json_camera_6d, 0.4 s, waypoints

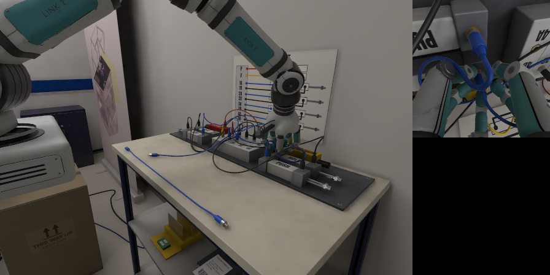R 245 30 730, 14 73 67, 30 -68 67, 29, tips 0 -23 147, 21 -7 147, 13 18 147, -13 18 147, -21 -7 147. Base. Camera 324, -1 -95 -30
{"arm": {"position": [0.245, 0.030, 0.730], "rotation": [-0.945, -0.102, 0.312, 0.296, -0.676, 0.675], "gripper": 0.029, "thumb": [0.000, -0.023, 0.147], "index": [0.021, -0.007, 0.147], "middle": [0.013, 0.018, 0.147], "ring": [-0.013, 0.018, 0.147], "little": [-0.021, -0.007, 0.147]}, "base": [0.000, 0.000, 0.000]}

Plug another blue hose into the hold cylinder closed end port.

{"arm": {"position": [0.234, -0.054, 0.705], "rotation": [-0.920, -0.118, 0.373, 0.357, -0.647, 0.674], "gripper": 0.029, "thumb": [0.000, -0.024, 0.147], "index": [0.021, -0.007, 0.147], "middle": [0.013, 0.018, 0.147], "ring": [-0.013, 0.018, 0.146], "little": [-0.021, -0.007, 0.147]}, "base": [0.000, 0.000, 0.000]}
